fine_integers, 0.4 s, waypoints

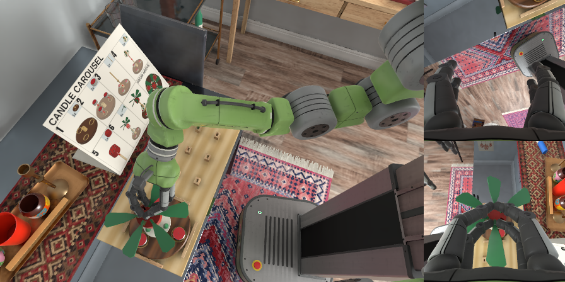R 547 75 281, 19 60 -78, 97 -25 4, 0, tips 18 -6 146, 18 6 146, -18 9 146, -18 -8 146. L 418 298 201, 3 -1 -100, -60 -80 -1, 126, tips 18 74 147, 18 -74 147, -18 -74 147, -18 74 147. Base. Camera 405 187 894, 3 -44 -90, -99 -13 4
54669,7502,28095,-20783,-16410,-7751,0,1842,-646,14599,1842,648,14608,-1842,943,14602,-1842,-808,14619,41848,29834,20119,29799,-9929,421,12610,1842,7400,14657,1842,-7407,14654,-1842,-7407,14654,-1842,7408,14654,0,0,0

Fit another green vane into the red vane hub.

54759,7311,27065,-22236,-14615,-8446,0,1842,-337,14486,1842,218,14442,-1842,499,14410,-1842,-363,14429,41858,29846,20113,29800,-9929,417,12610,1842,7400,14657,1842,-7409,14653,-1842,-7408,14653,-1842,7408,14653,0,3,-1
